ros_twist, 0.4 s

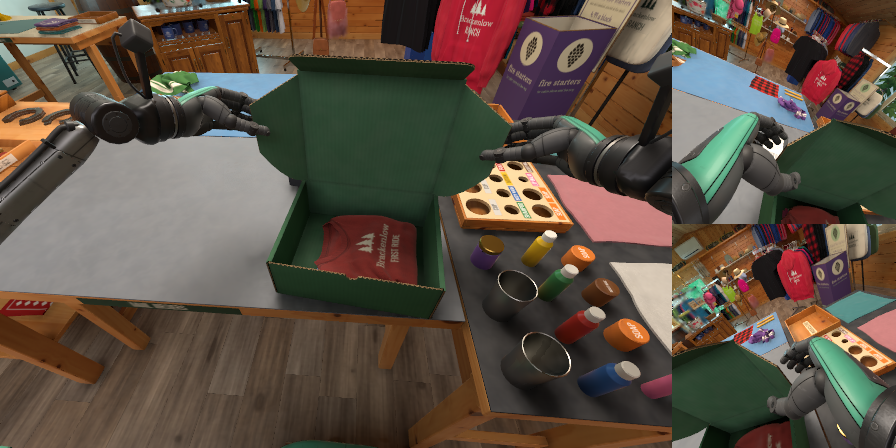R 552 -203 262, 44 77 -46, 87 -50 -1, 54, tips 15 12 124, 21 82 126, 4 81 126, -12 81 122, -27 84 109. L 596 189 266, 28 -84 -46, -95 -31 -1, 54, tips 15 -12 124, 21 -82 125, 4 -81 125, -12 -82 122, -27 -84 109. Base. Head 6 40. Camera 135 8 503, 68 7 -73, 10 -100 -1

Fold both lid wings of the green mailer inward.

right_twist: {linear: {x: -0.016, y: -0.071, z: 0.046}, angular: {x: -0.06, y: 0.01, z: 0.24}}
right_gripper: {position: 0.054}
right_thumb: {thumb_x: 0.000, thumb_y: 0.000, thumb_z: 0.000}
right_index: {index_x: 0.000, index_y: 0.000, index_z: 0.000}
right_middle: {middle_x: 0.000, middle_y: 0.000, middle_z: 0.000}
right_ring: {ring_x: 0.000, ring_y: 0.000, ring_z: 0.000}
right_little: {little_x: 0.000, little_y: 0.000, little_z: 0.000}
left_twist: {linear: {x: -0.003, y: 0.073, z: 0.046}, angular: {x: 0.07, y: 0.00, z: -0.23}}
left_gripper: {position: 0.054}
left_thumb: {thumb_x: 0.000, thumb_y: 0.000, thumb_z: 0.000}
left_index: {index_x: 0.000, index_y: 0.000, index_z: 0.000}
left_middle: {middle_x: 0.000, middle_y: 0.000, middle_z: 0.000}
left_ring: {ring_x: 0.000, ring_y: 0.000, ring_z: 0.000}
left_little: {little_x: 0.000, little_y: 0.000, little_z: 0.000}
cmd_vel: {linear: {x: 0.000, y: 0.000}, angular: {z: 0.000}}
head: {pan: 0.00, tilt: 0.00}
